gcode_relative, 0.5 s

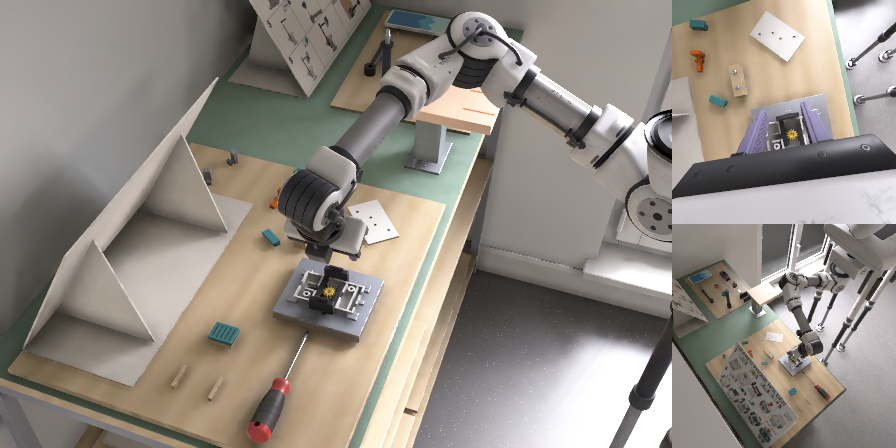R 700 150 950, 0 -49 -87, -100 1 -1, 46. Base. Camera 402 960 1841, 25 -67 -70, -94 -34 0

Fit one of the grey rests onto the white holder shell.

G91 G1 X-0.1 Y0.2 Z45.6
